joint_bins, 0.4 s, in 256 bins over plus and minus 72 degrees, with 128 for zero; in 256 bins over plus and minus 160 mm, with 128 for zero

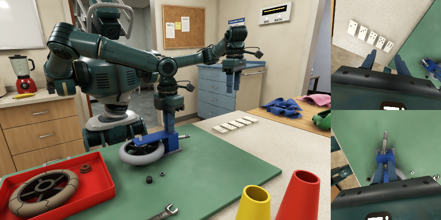R joints 115 -5 -118 74 -56 71 150, 461 74 100, 0 0 -100, 99 11 0, 12. L joints 106 65 -88 92 -83 106 -137, 458 386 194, 1 0 -100, 27 -96 0, 53. Torso joints 379. Base. Camera 970 -215 360, -83 46 -31, 49 87 -5

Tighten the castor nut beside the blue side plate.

128 128 128 127 128 129 127 63 128 128 128 128 128 128 128 122 128 128 128 128
